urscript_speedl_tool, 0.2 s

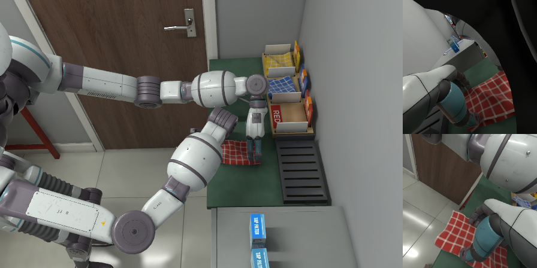R -17 1094 798, -1 98 -20, 4 20 98, 71, tips 21 13 153, 30 105 155, 6 104 155. L 115 1096 785, -1 98 -19, 4 19 98, 69, tips 22 -14 153, 30 -103 155, 6 -103 155. Base. Camera 1125, -6 78 62, 100 8 0

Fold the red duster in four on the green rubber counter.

speedl(in_tool([-0.003, 0.007, -0.002, 0.00, 0.00, 0.00]), a=5) # right
rq_move(96) # right
set_thumb([0.000, 0.000, 0.000]) # right
set_index([0.001, -0.005, 0.001]) # right
set_middle([0.006, -0.006, 0.003]) # right
speedl(in_tool([-0.009, 0.007, 0.003, 0.00, 0.00, 0.00]), a=5) # left
rq_move(98) # left
set_thumb([0.000, 0.000, 0.000]) # left
set_index([0.000, 0.000, 0.000]) # left
set_middle([0.000, 0.000, 0.000]) # left
set_base([0.000, 0.000, 0.00])
